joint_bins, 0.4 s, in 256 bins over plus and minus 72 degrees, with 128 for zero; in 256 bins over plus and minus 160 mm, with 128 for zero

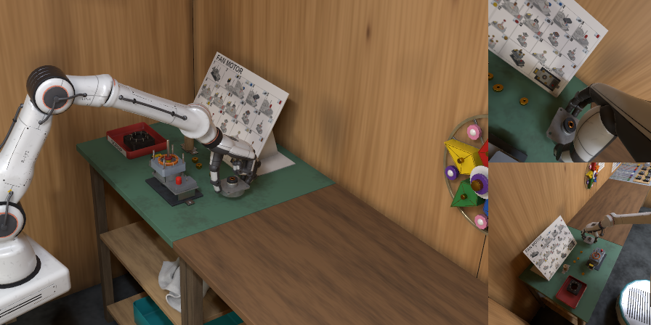R joints 17 22 97 5 27 -24, 726 -166 52, 3 -1 -100, 99 -17 3, 77, tips 22 16 177, 33 114 178, 9 113 178, -14 57 84, -30 57 76. Torso joints 366. Camera -601 -1577 1217, 61 62 -49, 72 -69 2

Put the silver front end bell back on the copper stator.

125 117 124 115 145 134 116 128 128 128 128 128 128 128 128 128 128 129 126 128 129 126 128
